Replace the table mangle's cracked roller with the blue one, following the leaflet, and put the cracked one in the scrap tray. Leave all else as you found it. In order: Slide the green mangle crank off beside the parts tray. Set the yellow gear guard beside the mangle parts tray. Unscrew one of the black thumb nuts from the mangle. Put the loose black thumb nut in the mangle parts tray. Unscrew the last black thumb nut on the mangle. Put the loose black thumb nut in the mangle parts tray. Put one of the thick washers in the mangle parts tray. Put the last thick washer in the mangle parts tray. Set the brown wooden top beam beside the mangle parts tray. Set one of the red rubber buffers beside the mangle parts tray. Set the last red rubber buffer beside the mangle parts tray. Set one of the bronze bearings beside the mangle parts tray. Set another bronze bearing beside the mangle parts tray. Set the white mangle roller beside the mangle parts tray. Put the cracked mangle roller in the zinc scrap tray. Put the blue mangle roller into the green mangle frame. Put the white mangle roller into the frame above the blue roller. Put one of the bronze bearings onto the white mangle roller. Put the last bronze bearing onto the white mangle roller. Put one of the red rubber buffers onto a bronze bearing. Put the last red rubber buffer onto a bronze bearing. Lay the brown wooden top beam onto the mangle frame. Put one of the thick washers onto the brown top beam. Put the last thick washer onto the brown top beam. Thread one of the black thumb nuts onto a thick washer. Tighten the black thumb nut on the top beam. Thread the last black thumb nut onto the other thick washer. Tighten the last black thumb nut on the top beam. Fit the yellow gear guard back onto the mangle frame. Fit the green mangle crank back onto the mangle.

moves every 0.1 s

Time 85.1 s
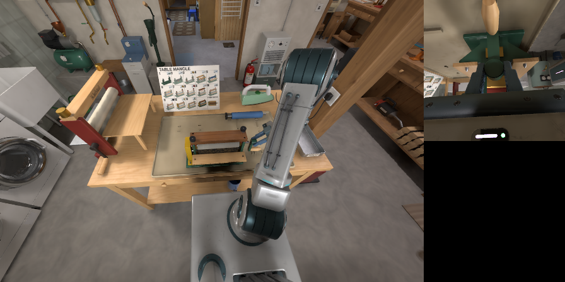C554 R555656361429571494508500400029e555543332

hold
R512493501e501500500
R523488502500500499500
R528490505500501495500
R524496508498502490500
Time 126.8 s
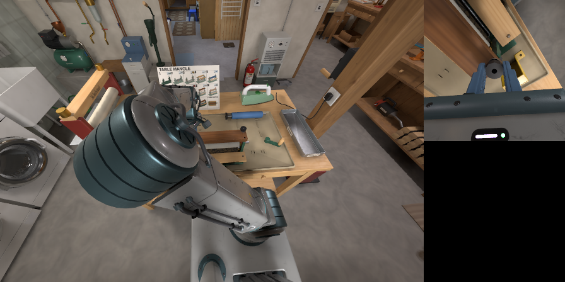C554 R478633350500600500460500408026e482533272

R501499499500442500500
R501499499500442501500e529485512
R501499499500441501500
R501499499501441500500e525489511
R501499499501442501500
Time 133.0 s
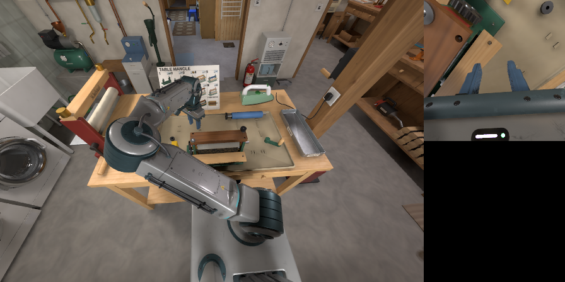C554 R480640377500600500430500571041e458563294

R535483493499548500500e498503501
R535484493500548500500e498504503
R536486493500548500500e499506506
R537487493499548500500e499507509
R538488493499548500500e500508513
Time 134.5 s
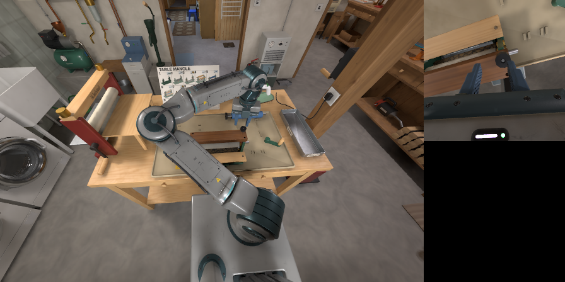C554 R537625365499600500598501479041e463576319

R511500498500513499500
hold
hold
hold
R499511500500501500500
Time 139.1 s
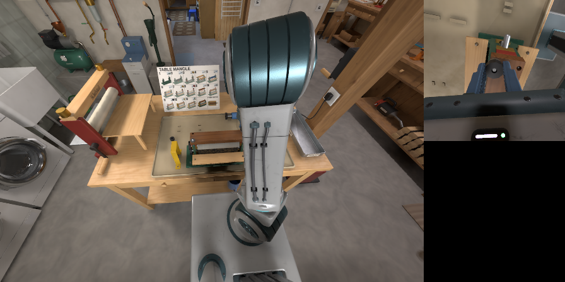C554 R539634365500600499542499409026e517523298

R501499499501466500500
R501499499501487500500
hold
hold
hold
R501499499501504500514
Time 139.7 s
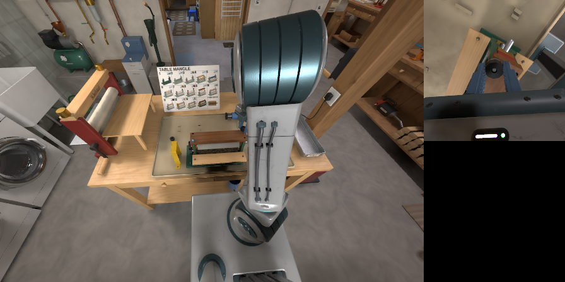C554 R539634365500600499560499420026e520522297

R501499499501510500510
R501499500500528500500
R500500500500547500500e486504502
R500501501500556500500
R499500500500558500500e480506503
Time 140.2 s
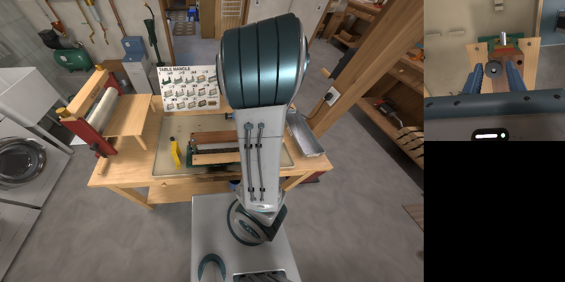C554 R539634365500600500496500400036e516523298

R500500500499558501500
R500500500499558501500e475509505
R501500500499558500500
R500500500499558500500e470513506
R500500500500557500500
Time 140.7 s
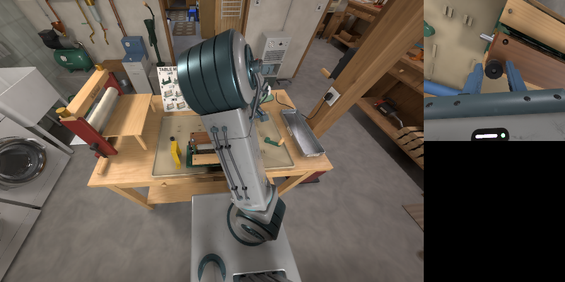C554 R539634365500600500411500454036e503528300

R500501500500557500500e467518508
R500501500499558500500
R500500500499558500500e466523512
R500500500499558500500
R500500499500558501500e470527512
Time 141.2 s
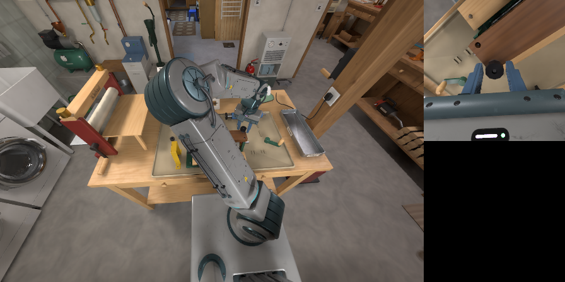C554 R539634365500600500416500554036e486539305

R500500500500557500500
R500500500499557500500
R500500500499558501500e478529513
R501501500500558501500
R500501501500557500500e481531513
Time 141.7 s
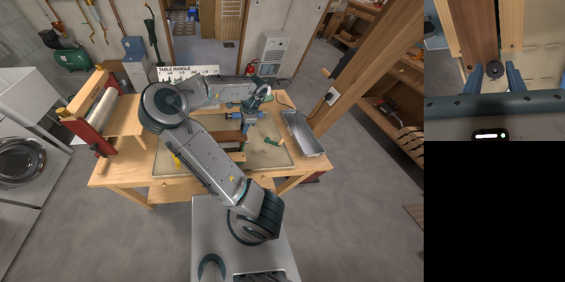C554 R539634365500600500505500600036e473554311

R500500500499557500500
R500500500499558500500e485530513
R501500500500558500500
R500500500500558500500e489529512
R500500500500558501500
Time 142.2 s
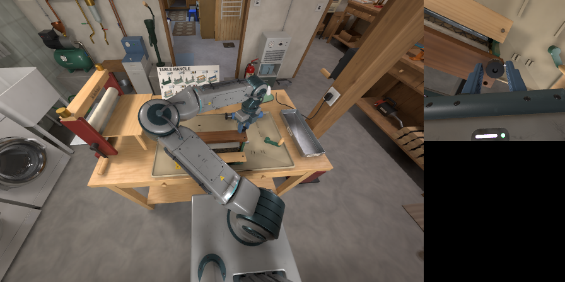C554 R539634365500600500589500546036e465569318

R500501500499558501500e493528512
R501501500499554500500
R501500500499535500500
hold
hold
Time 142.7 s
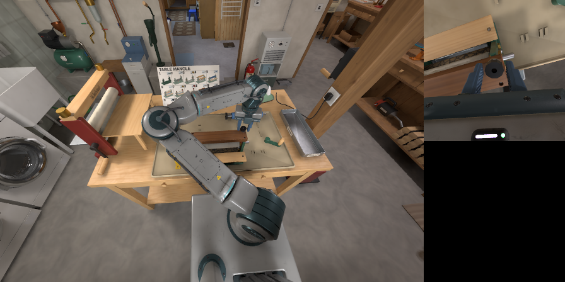C554 R539634365500600499599500485036e463579322

hold
R499500500500497500463
R500500500501491500500
R500500500501472500500e501490495
R500500500501453500500
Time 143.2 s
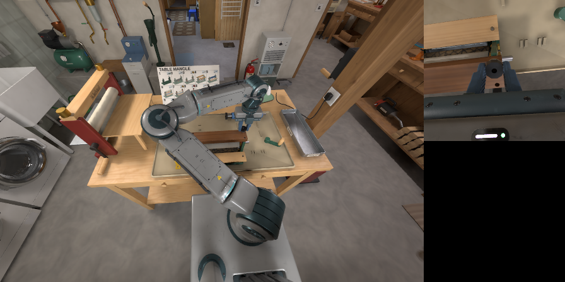C554 R539634365500600500599500513026e464576321

R500500500501444500500e506475489
R500500500501442500500
R499500500501442500500e509473488
R499500500501442500500
R499500500501442500500e512471487
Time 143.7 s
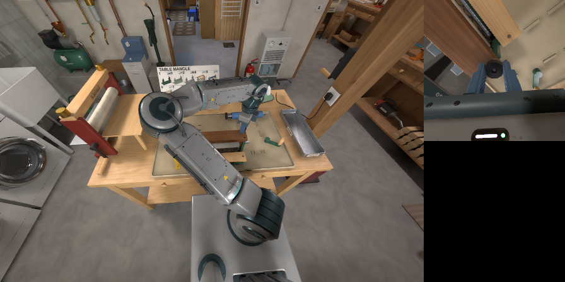C554 R540634365500600499539501592026e468563315

R499500499501442500500
R499500499501442500500e517470486
R499500499501442501500
R499500499501442501500e522470487
R499500499501442501500
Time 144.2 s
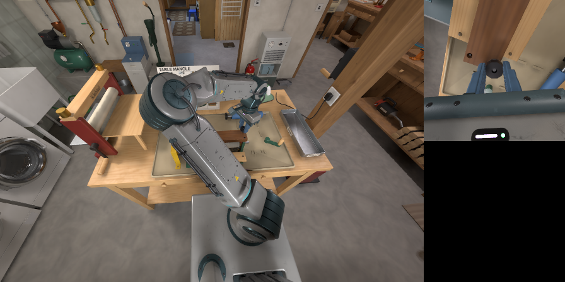C554 R539634365501600499440501580026e477548309

R499500499501442501500e527471486
R499500499501442501500
R499500498501442501500e532473487
R500500498501442501500
R500500498501442501500e534477489
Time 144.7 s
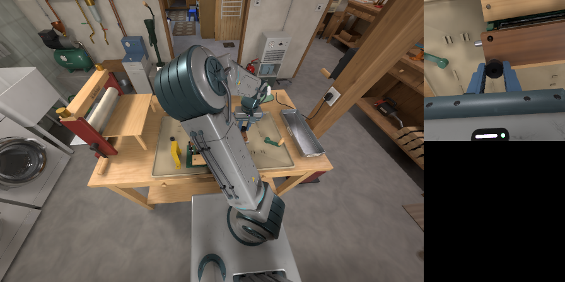C554 R540634365501600500401501488026e493534303

R500500498500442501500
R500499498500442501500
R500499498500442501500e532485492
R500499498500443500500
R500499498500443500500
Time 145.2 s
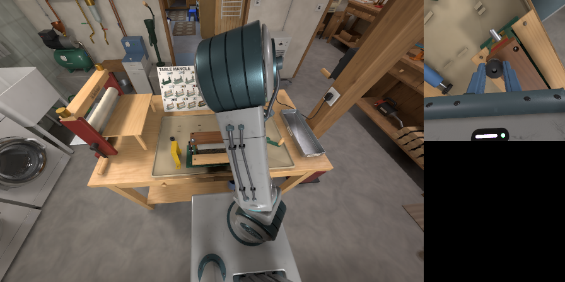C554 R539634365500600500461500408026e509526299

R501499498500442500500e524492495
R501499499501442500500
R501499499501442500500
R501499499501446500500e515496497
R501499499501465500500
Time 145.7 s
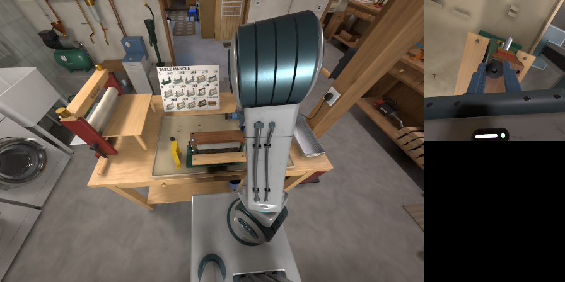C554 R539634365500600499556499417026e519523297

hold
hold
hold
R501499499500503501514
R501499499500509501510
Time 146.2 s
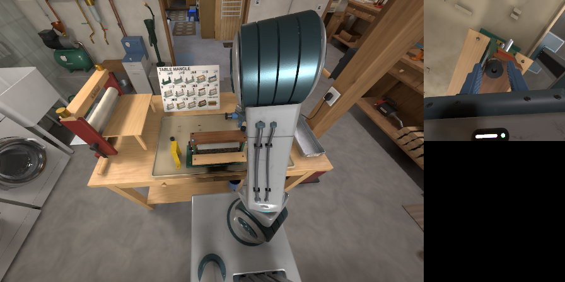C554 R539634365500600499558499418040e519522297

R501499500501528500500
R500500500500547500500e487503500
R499501500500556500500
R499501500499558500500
R500500500499558500500e478507505
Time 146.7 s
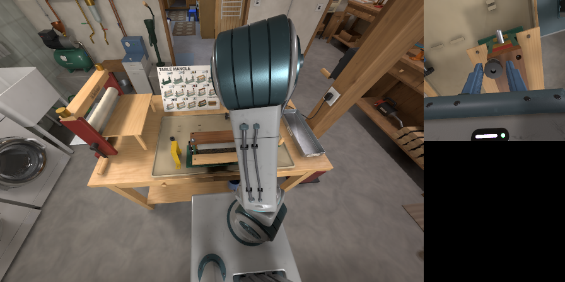C554 R539634365500600500475500403036e514524298

R501500500499558500500
R500500500500558500500e472511506
R500500500500558500500
R500500500500558500500e468516508
R500500500499557500500
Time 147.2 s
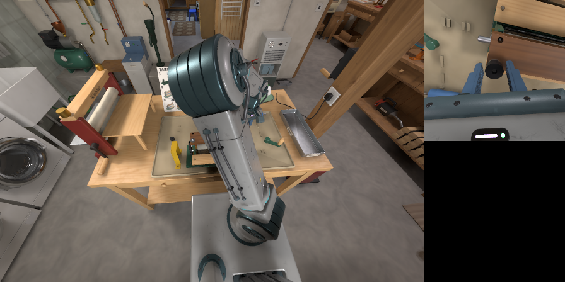C554 R539634365500600500403500474036e499530301

R499501500499557501500e467521511
R500501500500558501500
R500500500500558500500e468526512
R500500500499558500500
R500500500499557500500e472529513
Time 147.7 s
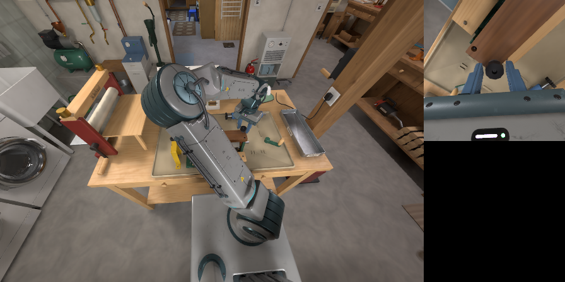C554 R539634365500600500429500570036e482542306

R500500500499557500500
R500500500500558501500e477530513
R500500500500558501500
R501501500500558500500e481531514
R501500500499558500500
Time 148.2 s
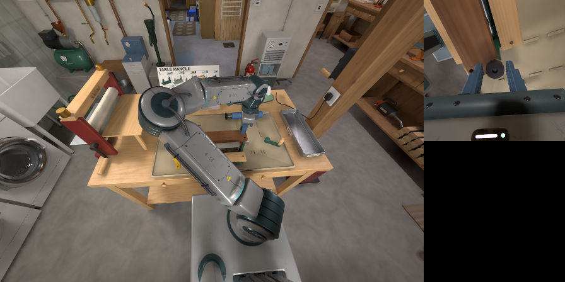C554 R539634365500600500525500597036e470557313

R500501500499558500500e486530513
R500500500500557500500
R500500500500557500500e489529511
R500500500500558501500
R501501500499558501500e493529513
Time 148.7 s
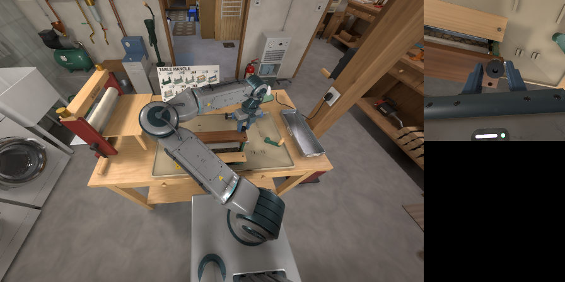C554 R539634365500600500596500527036e464572319

R501500500499554500500
R500500500500535500500
hold
R500500499500502500500
hold
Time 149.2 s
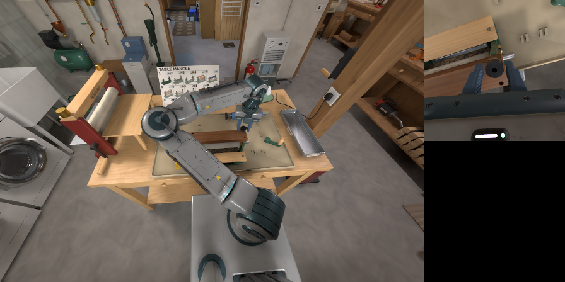C554 R539634365500600500599500485036e463579322

hold
R500500500500497500463
R501500500500490500500
R500500500500472500500e503489497
R500500500500454500500
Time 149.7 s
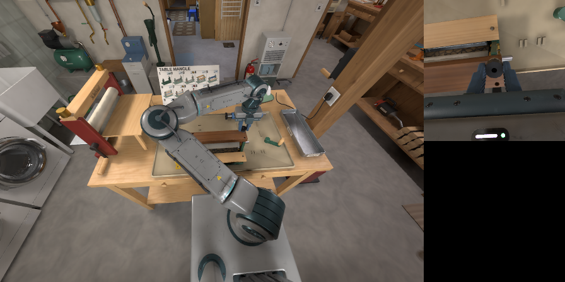C554 R539634365500600500599500512026e463577321

R500500500500444500500e507474490
R499500500500442500500
R499500500501442500500e510472488
R499500500501441501500
R499500500501441500500e514471488
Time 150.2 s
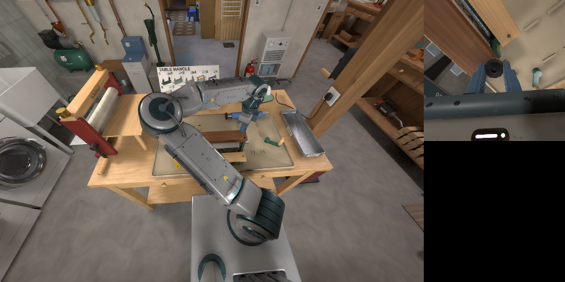C554 R540634365500600500539500592026e468563315

R499500500501442500500
R499500500501442501500e518470487
R498500499501442501500
R498500499501442501500
R498500499501441501500e525470486
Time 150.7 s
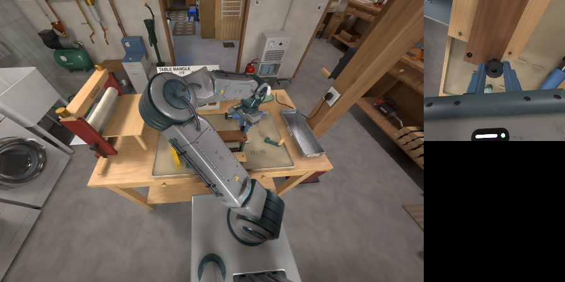C554 R540634365500600500440501580026e477547309

R499500498501441501500
R499500498500442501500
R499500498500442501500e531473488
R499500498500442501500
R500500498500442501500e533477489
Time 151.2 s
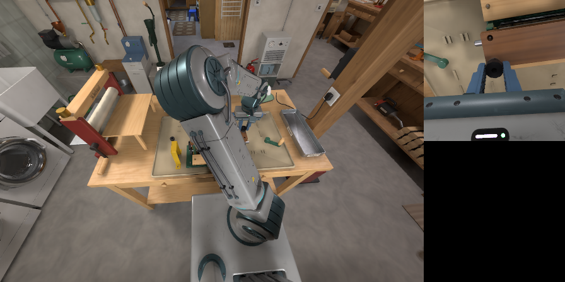C554 R540634365500600500401500488026e493534303

R500500497500442501500
R500500497501442500500e533482490
R500499498501441500500
R501499498500441500500e529487493
R501499498500442500500
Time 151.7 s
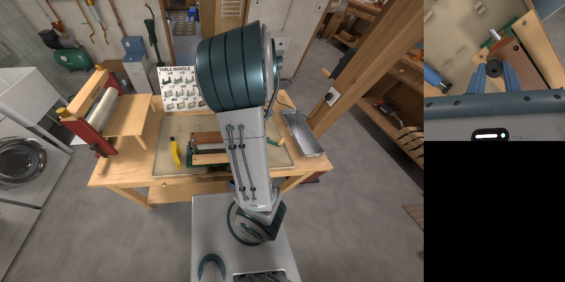C554 R539634365500600500461500408026e509526299

R501499498501442500500e524492495
R501499498501442500500
R501499499501442500500
R501499499501446500500
R501499499501465500500
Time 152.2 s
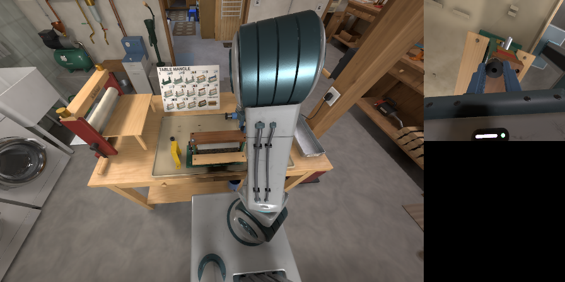C554 R539634365500600499556499417026e519522297

R501499500501486500500
hold
hold
R501499500501503500514
R501499500500510500510e496501499
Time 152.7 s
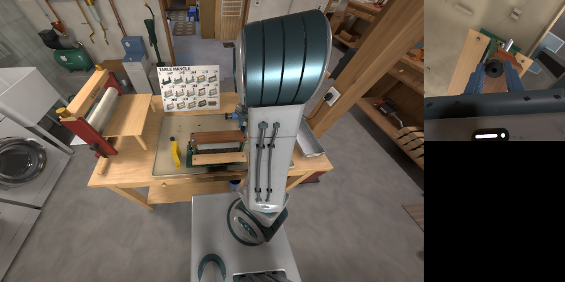C554 R539634365500600500558500418040e520522297

R501499500500528500500
R500500500500546500500e486503502
R500501499500556500500
R500501499500558501500e480506503
R500500500500558501500
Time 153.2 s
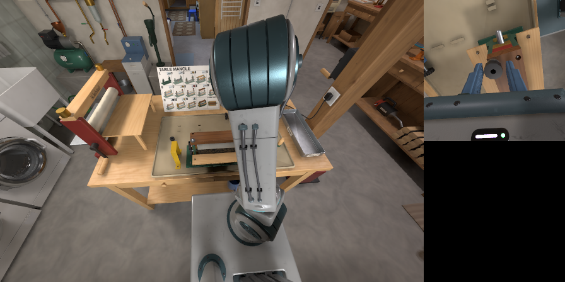C554 R539633365500600500475500403036e513524298

R500500501499558500500e475509505
R500500500499558500500
R500500500499558500500e469513507
R499500500499558500500
R499500501500557500500e466519510
